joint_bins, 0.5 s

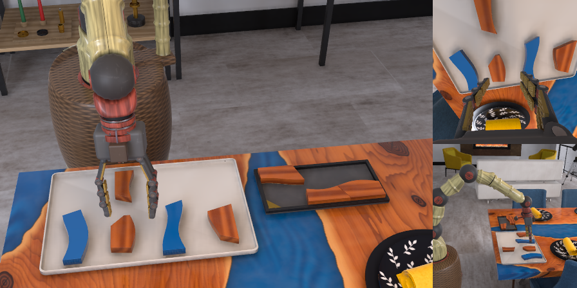R joints 9 15 26 82 0 46 11, 685 -101 880, 18 -2 -98, 34 94 4, 77. Torso joints 60. Base. Camera 1505 -246 1678, -73 30 -62, 37 93 1

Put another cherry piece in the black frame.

135 155 119 105 129 166 100 149 128 128 128 128
